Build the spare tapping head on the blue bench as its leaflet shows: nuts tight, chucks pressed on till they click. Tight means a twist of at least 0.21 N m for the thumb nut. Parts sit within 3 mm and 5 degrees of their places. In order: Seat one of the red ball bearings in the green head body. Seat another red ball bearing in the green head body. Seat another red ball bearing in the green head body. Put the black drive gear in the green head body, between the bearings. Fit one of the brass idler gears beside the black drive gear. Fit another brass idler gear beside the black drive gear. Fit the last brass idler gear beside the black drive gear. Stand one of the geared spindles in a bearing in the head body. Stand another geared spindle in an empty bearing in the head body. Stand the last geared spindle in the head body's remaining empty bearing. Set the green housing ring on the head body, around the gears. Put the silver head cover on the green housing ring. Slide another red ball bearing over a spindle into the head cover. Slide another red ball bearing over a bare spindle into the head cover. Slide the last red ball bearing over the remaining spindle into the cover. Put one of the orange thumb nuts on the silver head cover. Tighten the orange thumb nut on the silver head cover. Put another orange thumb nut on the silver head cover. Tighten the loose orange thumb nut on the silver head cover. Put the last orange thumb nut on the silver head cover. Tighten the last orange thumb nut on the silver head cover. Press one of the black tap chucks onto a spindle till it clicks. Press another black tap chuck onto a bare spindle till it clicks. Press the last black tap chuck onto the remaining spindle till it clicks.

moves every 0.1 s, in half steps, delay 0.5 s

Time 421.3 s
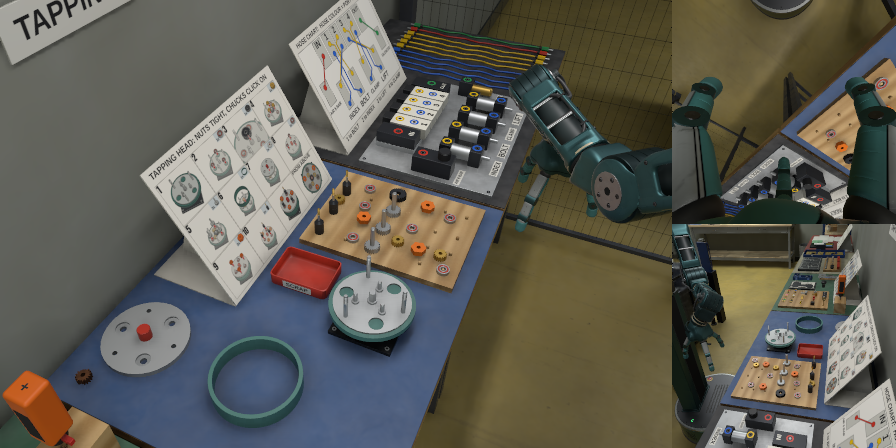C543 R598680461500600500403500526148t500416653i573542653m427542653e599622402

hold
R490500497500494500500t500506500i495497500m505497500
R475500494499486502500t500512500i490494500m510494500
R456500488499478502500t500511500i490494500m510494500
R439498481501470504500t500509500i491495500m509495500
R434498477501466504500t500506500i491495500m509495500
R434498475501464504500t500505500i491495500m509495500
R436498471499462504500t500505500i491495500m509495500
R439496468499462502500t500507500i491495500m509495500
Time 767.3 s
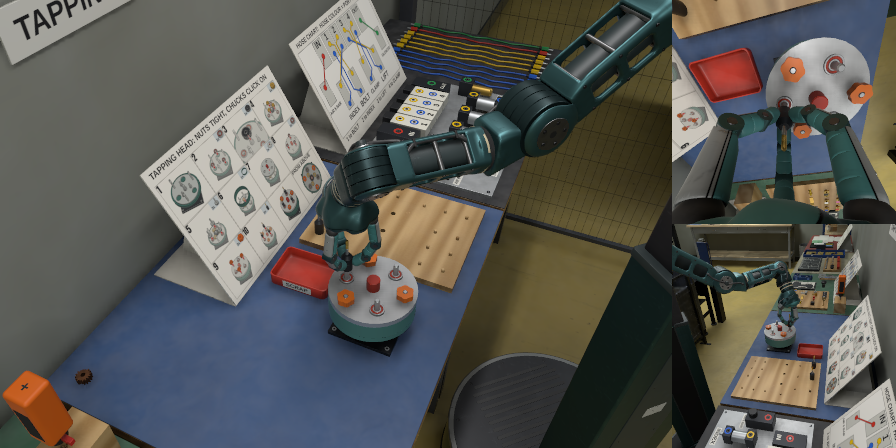C543 R504679424500600500539500408013t500486652i513507652m487508652e571616433

R500510500
R502512501
R502516501
R500520500
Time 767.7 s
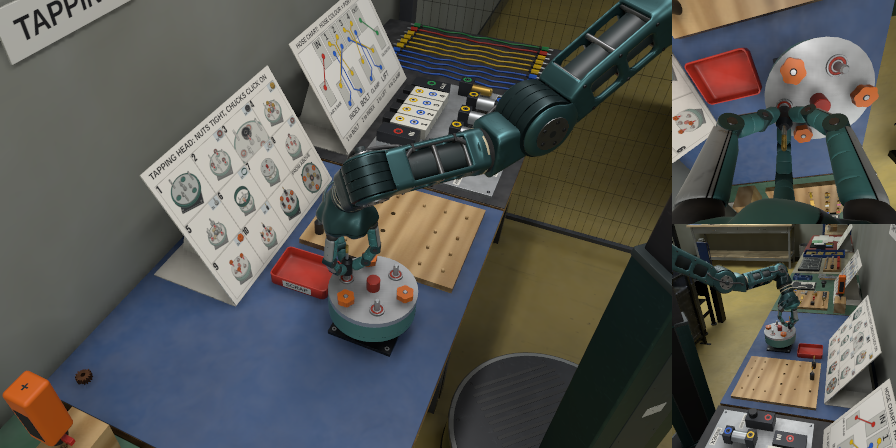C543 R504681424500600500539500408013t500486652i513507652m487508652e571616433

R500522500
hold
hold
hold
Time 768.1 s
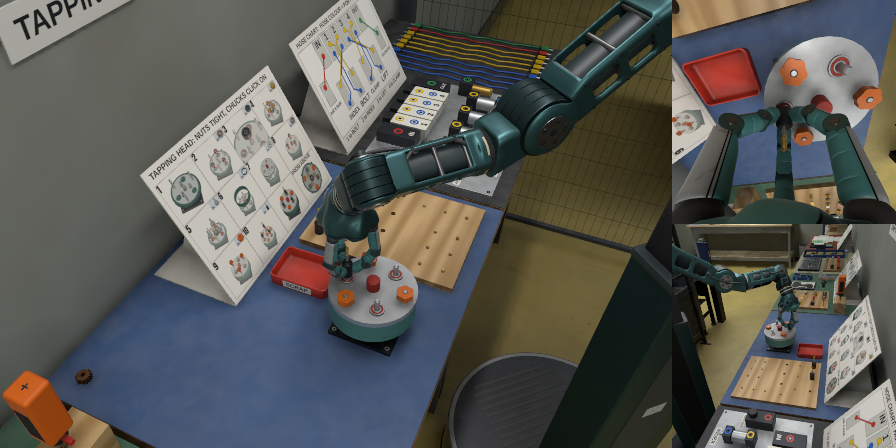C543 R504683424500600500539500408013t500486652i513507652m487508652e571615433

R504512501
R504504501t500516492i480488488m519489488
R502502501t500506498i493496497m507496497
Rt500499500i501500500m499500500
hold
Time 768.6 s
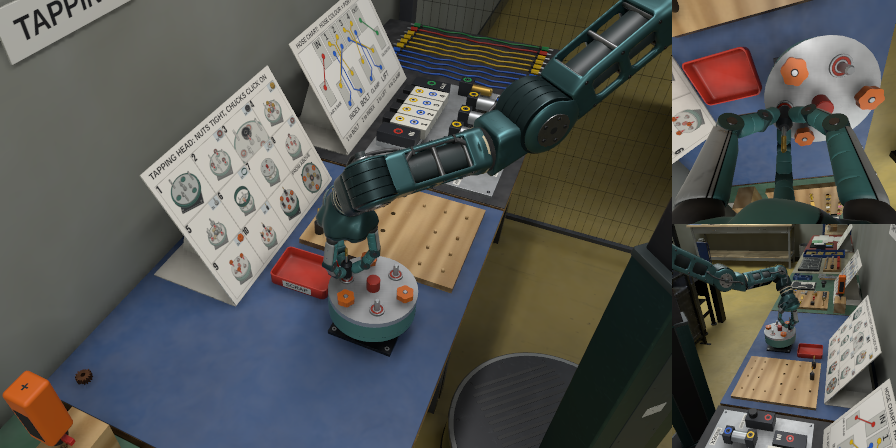C543 R503683424499600500539500408013t500486652i513507652m487508652e570614432

Rt500499499i501501499m499501499
Rt500498499i501501499m499501499
Rt500494500i505503500m496503500
Rt500493500m495503500
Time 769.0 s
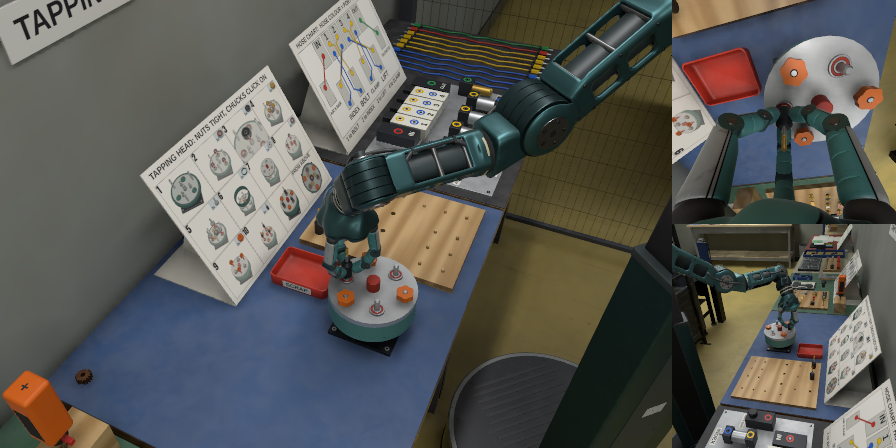C543 R503683424500600500539500408014t500485652i513508652m487508652e571615433

Rt500496501m496502501
Rt500499500
hold
hold
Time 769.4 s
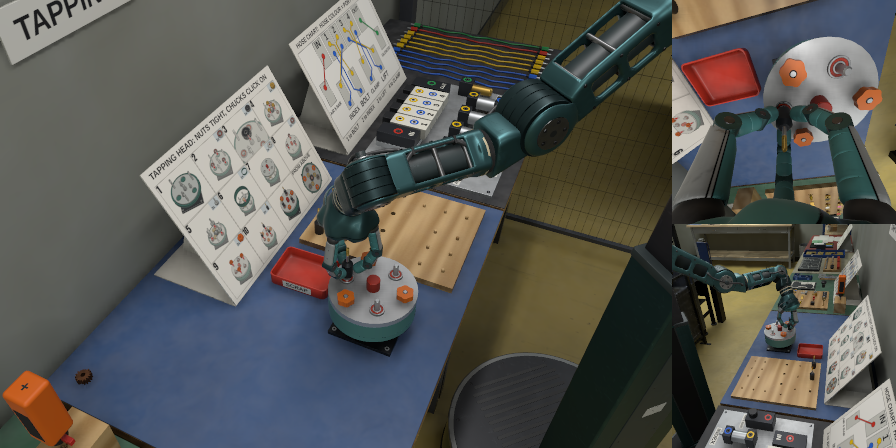C543 R504683424500600500539500408018t500483652i515509652m484509652e571616433

R497476501500498500500m501500500
R497450501500494500500t500499500i501501500m499500500
R499426502500492500500
R503414505500492500500
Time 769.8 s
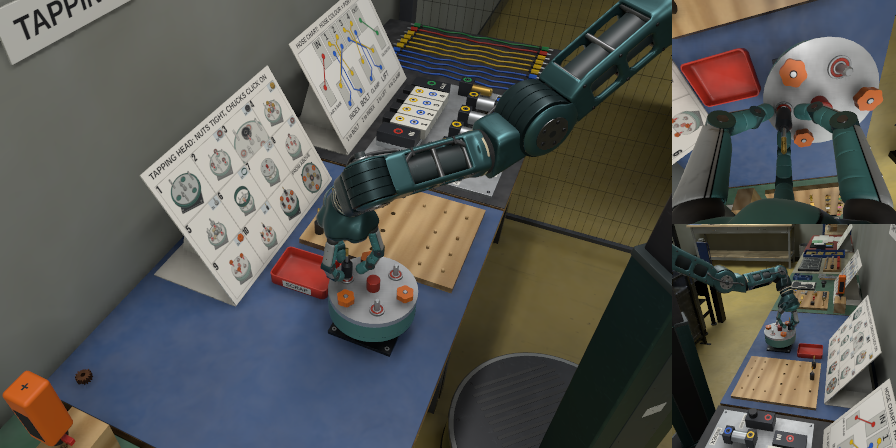C543 R504683424500600500539500408029t500477653i519511652m480512652e571616433

R496430520500492500500
R489462541501492498500
R481500565501492498500
R476528583500492500500
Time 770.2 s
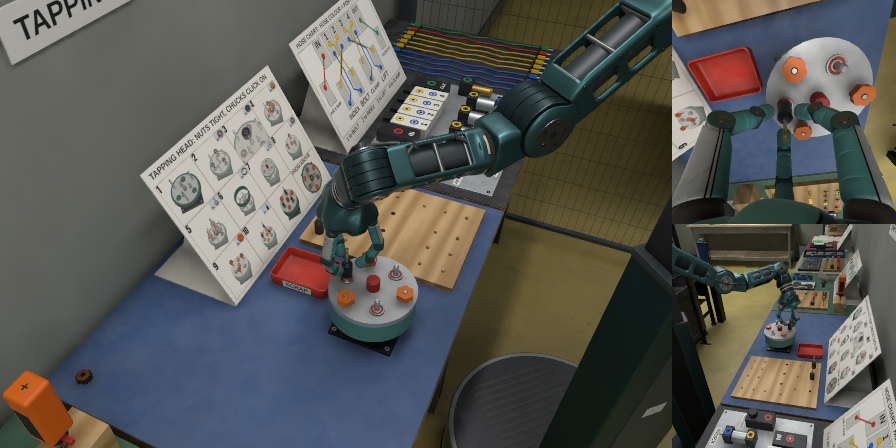C543 R503678424500600500541500409029t500477652i520511652m480512652e572617433

R477542593500492500500
R477544593500492500500
R475544591499492502500
R475542591501492503500
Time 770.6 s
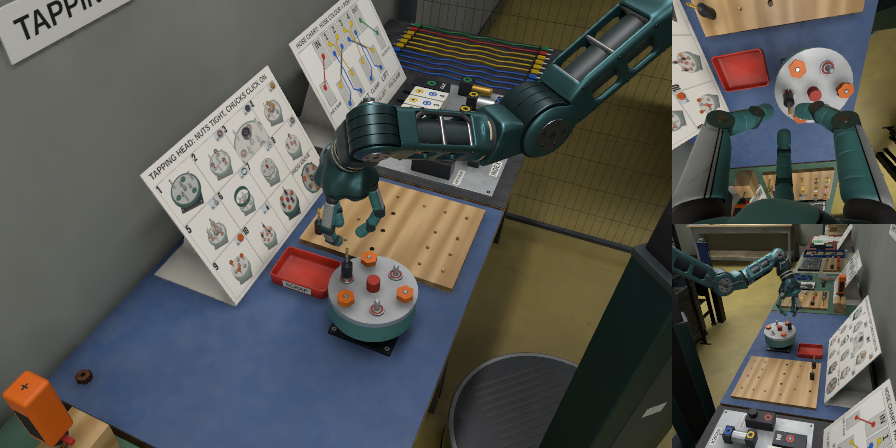C543 R503664429500600500546500411031t500477652i521512652m479512653e572617436

R475542593501492503500
R476542589499492502500
R480538576500492500500
R485530554502492501500
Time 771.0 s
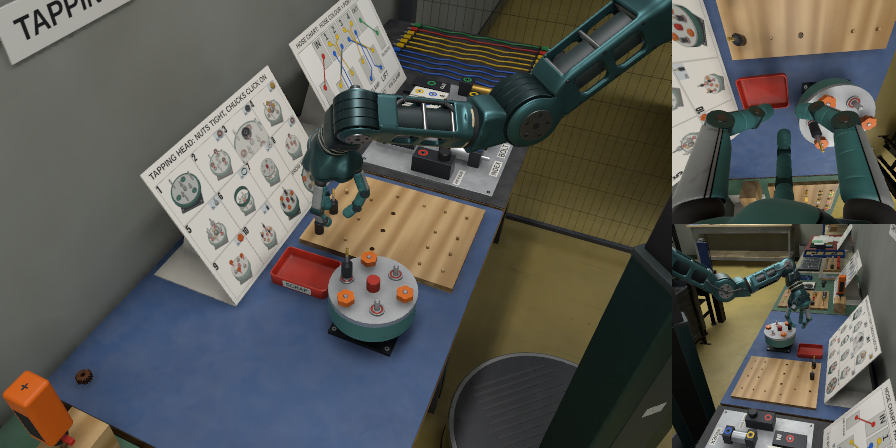C543 R497672448501600500552499414031t500477652i521512652m479512653e571619446

R492514527
R498504508
R500500500499500502500
hold
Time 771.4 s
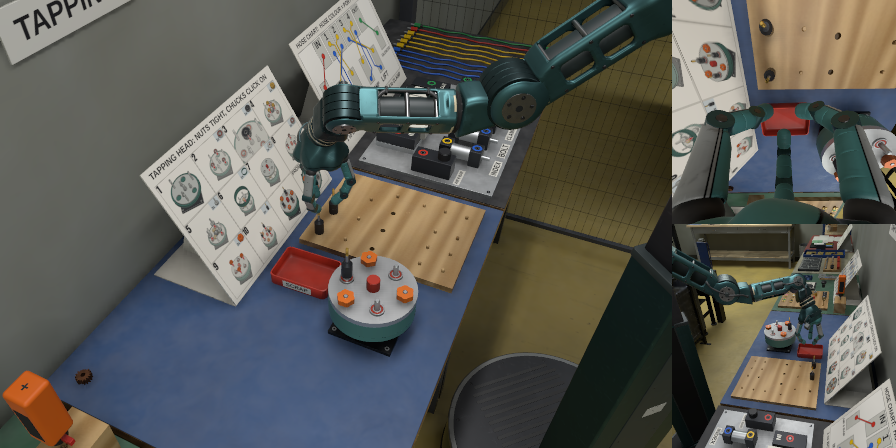C543 R492681467500600500557499418031t500477652i521512652m479512653e568617456

hold
hold
hold
hold
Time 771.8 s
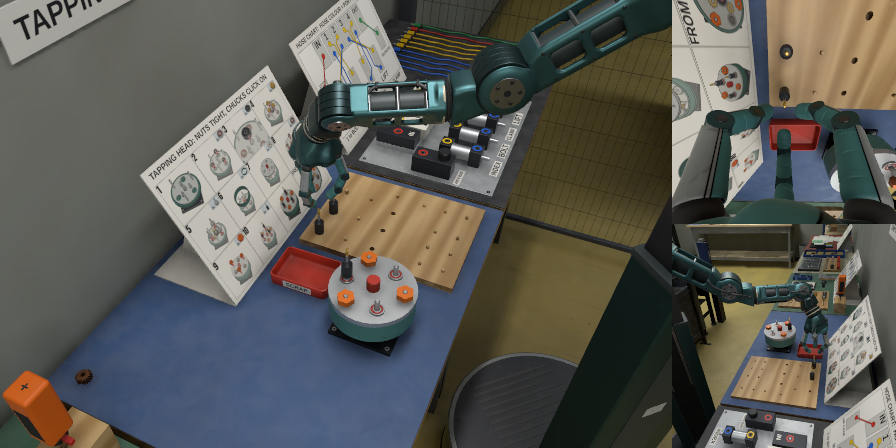C543 R490685475500600500560500420031t500477652i521512652m479512653e565614459

hold
hold
R500506500
R500520500e500518500
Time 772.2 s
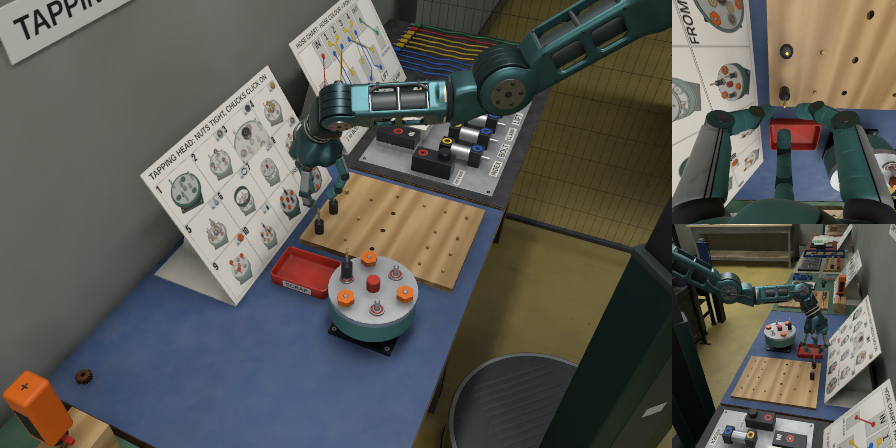C543 R490685475500600500560500420031t500477652i521512652m479512653e565615459

R500534500e500538500
R500544500e500546500
R498544499e498542499
R500538500e500544500
R500524500e502532501
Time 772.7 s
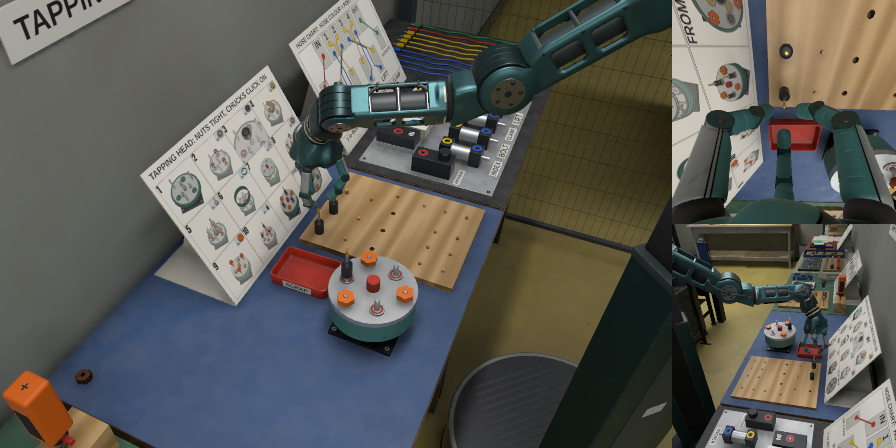C543 R490686474500600500560500420031t500477652i521512652m479512653e565615459

hold
hold
hold
hold
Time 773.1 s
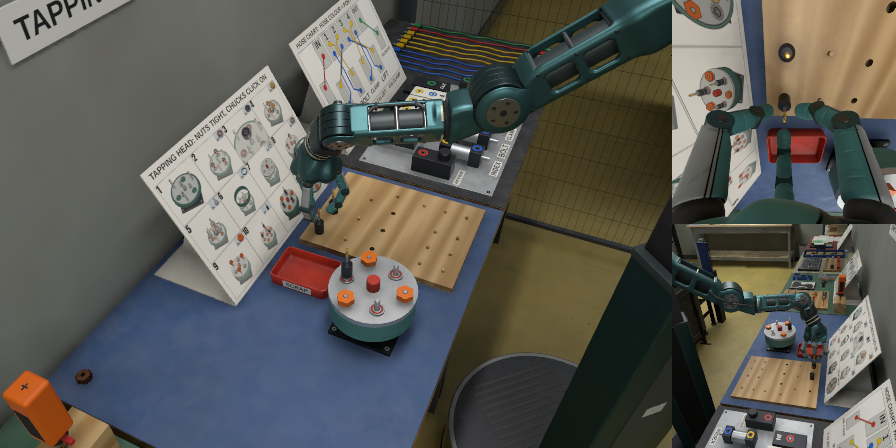C543 R490696474500600500560500420031t500477652i521512652m479512653e565623459

hold
R502510501
R504522501
R502528501
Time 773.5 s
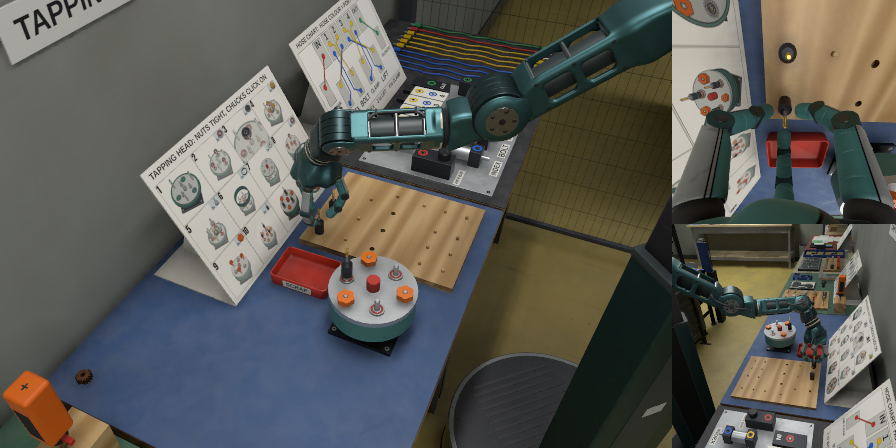C543 R490697474500600500560500420031t500477652i521512652m479512653e565627459

R502528501
R500522500
R500516500
hold
hold
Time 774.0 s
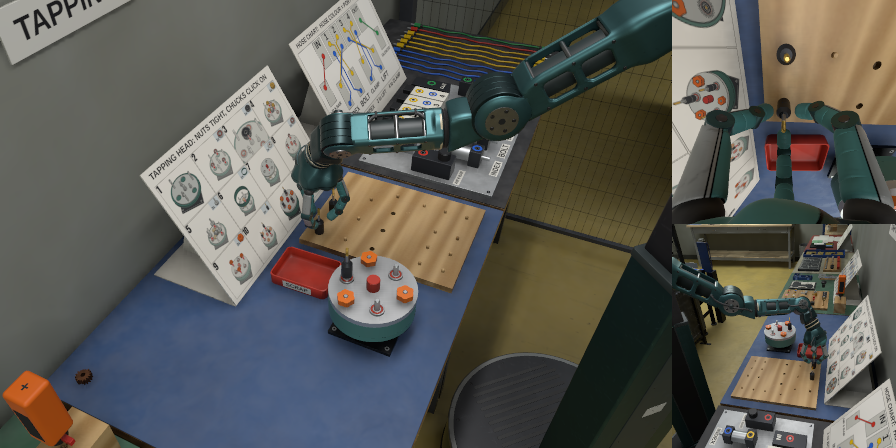C543 R490700474500600500560500420031t500477652i521512652m479512653e565627459

hold
Rt500502500i498499500m503499500
Rt500505500i496498500m504497500
hold
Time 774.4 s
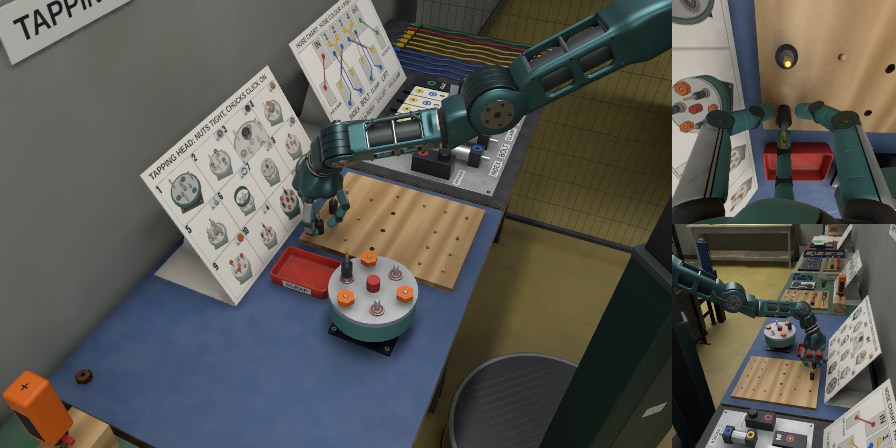C543 R490704474500600500560500420031t500477652i521512652m479512653e563624459

Rt500505500i496498500m505497500
Rt500504500i496498500m505497500
Rt500505500i496498500m505497500
Rt500499500i496498500m501500500
Rt500501499i499499499m503498498
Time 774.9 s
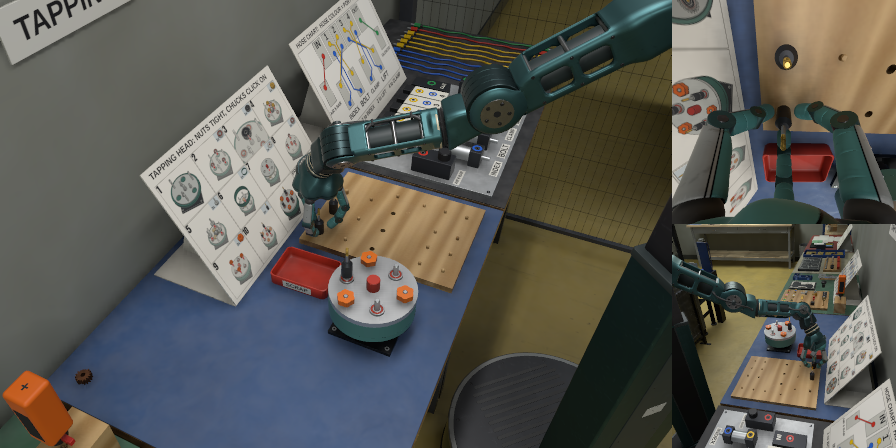C543 R490705474500600500560500420027t500479652i519511652m481511653e563624459

Rt500509495i489494494m512493493
Rt500516492i482490489m520488488
Rt500516492i482489488
Rt500515493i482490489
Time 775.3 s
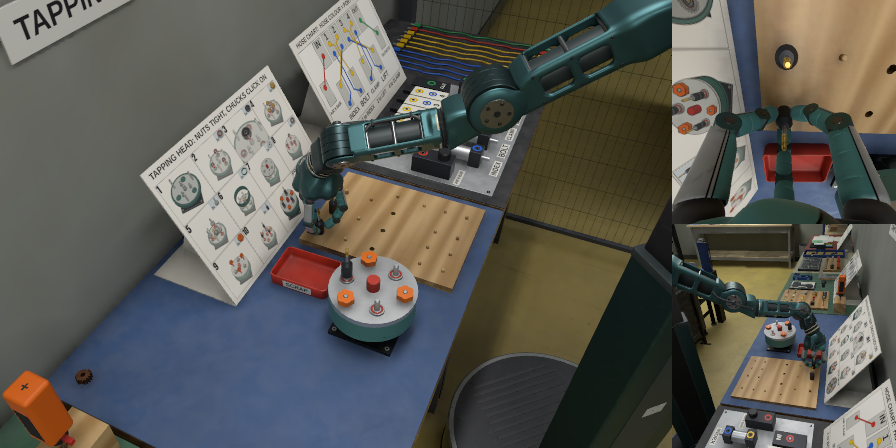C543 R490705475500600500560500420018t500484653i515509653m485509653e563624459

hold
hold
R500476500
R500448500
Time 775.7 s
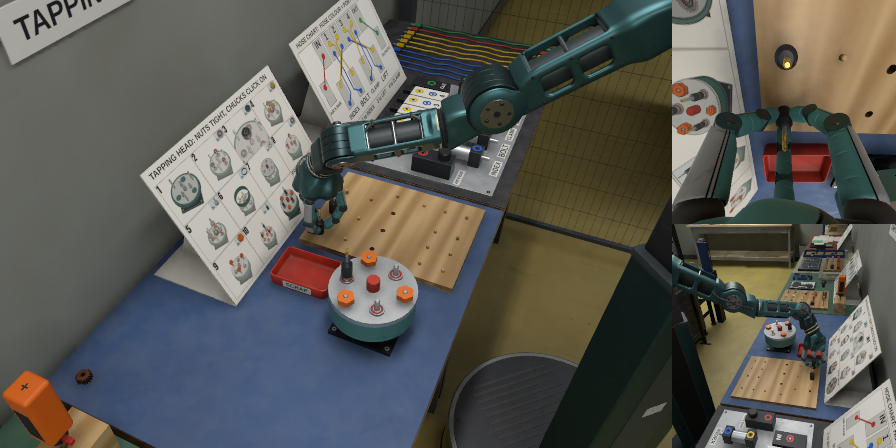C543 R490705474500600500560500420014t500485652i514508652m487508652e563624459

R504422499
R511408493t500516492i480488488m521487487
R534420473t500518490i478487485m523486484
R555440452t500520489i476486483m526485482
R569462436
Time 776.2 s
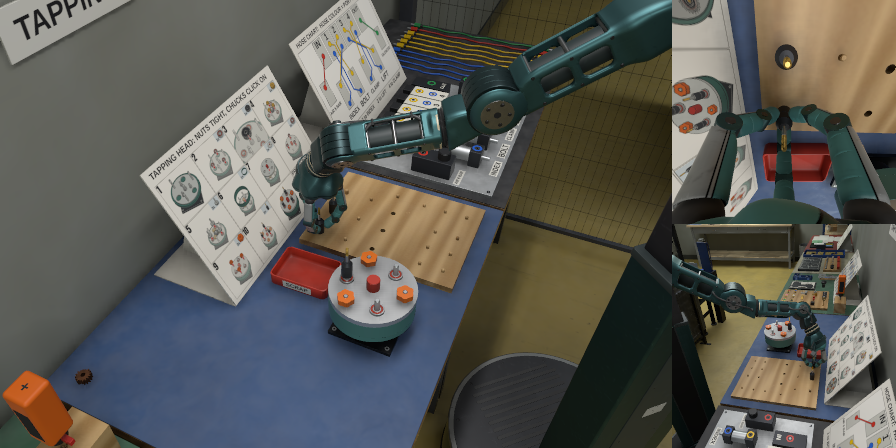C543 R490703475500600500560500420014t500485652i513508652m487508652e564625459

R570472424m525485482
R564478415m525485482
R558480409
R549480406
